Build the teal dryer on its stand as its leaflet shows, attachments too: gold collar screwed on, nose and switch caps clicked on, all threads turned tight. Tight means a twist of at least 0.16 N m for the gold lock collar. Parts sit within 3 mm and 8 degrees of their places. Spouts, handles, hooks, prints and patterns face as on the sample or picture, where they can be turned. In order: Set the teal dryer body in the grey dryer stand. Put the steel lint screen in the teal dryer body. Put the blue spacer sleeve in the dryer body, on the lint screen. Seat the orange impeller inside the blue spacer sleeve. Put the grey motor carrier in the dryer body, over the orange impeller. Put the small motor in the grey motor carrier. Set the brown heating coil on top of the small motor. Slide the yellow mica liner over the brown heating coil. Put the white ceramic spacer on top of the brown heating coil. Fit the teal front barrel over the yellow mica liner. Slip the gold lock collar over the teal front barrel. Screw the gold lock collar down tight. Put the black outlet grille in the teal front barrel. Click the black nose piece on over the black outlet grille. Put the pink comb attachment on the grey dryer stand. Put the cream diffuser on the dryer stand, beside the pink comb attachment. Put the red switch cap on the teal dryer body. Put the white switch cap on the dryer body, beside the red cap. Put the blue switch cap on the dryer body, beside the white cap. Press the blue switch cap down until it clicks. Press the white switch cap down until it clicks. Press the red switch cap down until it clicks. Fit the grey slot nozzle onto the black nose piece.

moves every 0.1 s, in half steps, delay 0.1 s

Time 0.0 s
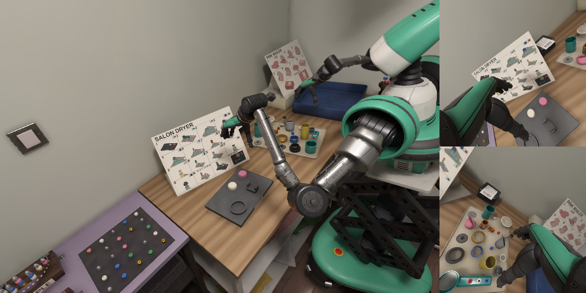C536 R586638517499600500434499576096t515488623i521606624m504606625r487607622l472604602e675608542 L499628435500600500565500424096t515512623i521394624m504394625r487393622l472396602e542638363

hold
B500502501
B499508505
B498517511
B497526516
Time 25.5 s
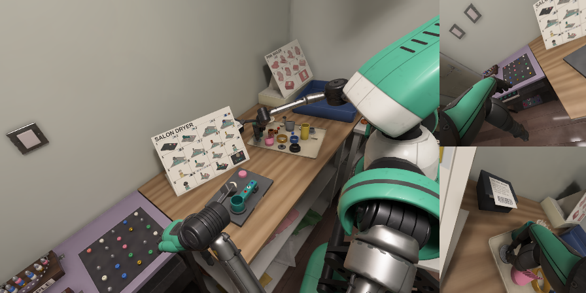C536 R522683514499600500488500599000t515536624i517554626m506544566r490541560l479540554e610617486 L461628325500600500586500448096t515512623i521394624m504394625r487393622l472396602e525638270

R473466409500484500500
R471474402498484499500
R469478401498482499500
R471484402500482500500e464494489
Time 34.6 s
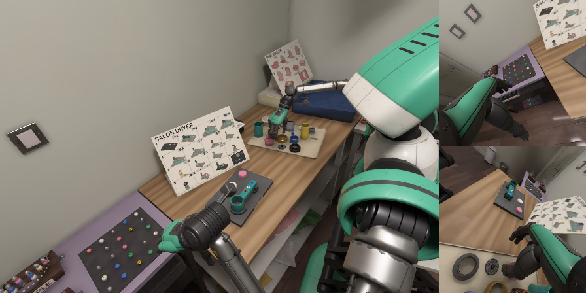C536 R553671499498600499430498429056t515511624i523582626m506582625r490540566l478539559e644611486 L461628325500600500586500448096t515512623i521394624m504394625r487393622l472396602e525638270

R577514552502462499500
R575522549502464499500
R563530541501472498500
R545534530501482498500
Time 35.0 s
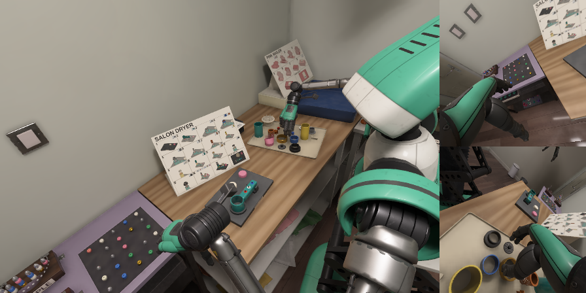C536 R568675509498600500447499415056t515511624i523582626m506582625r490540566l478539559e645611486 L461628325500600500586500448096t515512623i521394624m504394625r487393622l472396602e525638270

R525534516501490498500
R511530505
R502516501
R500504500
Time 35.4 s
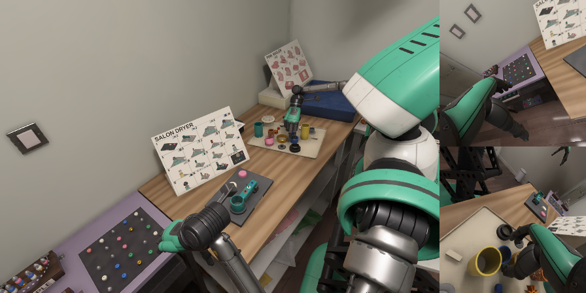C536 R572681512499600500453499412056t515511624i523582626m506582625r490540566l478539559e644613486 L461628325500600500586500448096t515512623i521394624m504394625r487393622l472396602e525638270

R500500500
hold
R500502500
R500508500
R502514501
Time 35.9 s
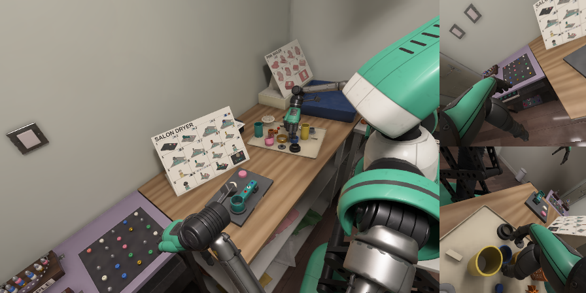C536 R572682512499600500453499412056t515511624i523582626m506582625r490540566l478539559e643613486 L461628325500600500586500448096t515512623i521394624m504394625r487393622l472396602e525638270

R502522501
R502524501
R500522500
R500516500
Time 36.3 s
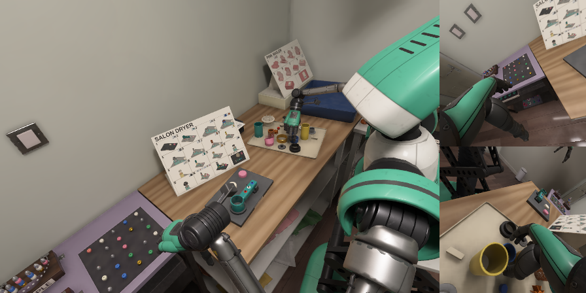C536 R573687512499600500453500412056t515511624i523582626m506582625r490540566l478539559e643614486 L461628325500600500586500448096t515512623i521394624m504394625r487393622l472396602e525638270

R500508500
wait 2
R501500498t500503500i500498500m500497500
R501502498t500505500i500495500m500495500
R500502500t500505500
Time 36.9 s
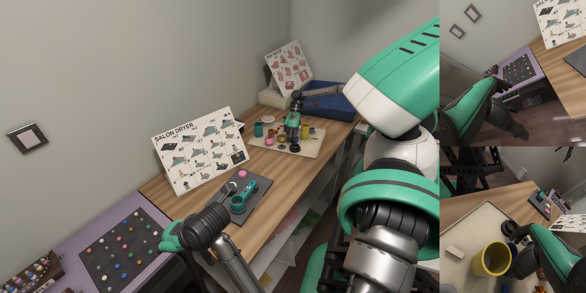C536 R572688512499600500453500412055t515511624i523582626m506582625r490540566l478539559e642615486 L461628325500600500586500448096t515512623i521394624m504394625r487393622l472396602e525638270

Rt500505500i500495500m500495500
Rt500504500i500495500m500495500
Rt500504500i500495500m500495500
Rt500499500i500494500m501500500
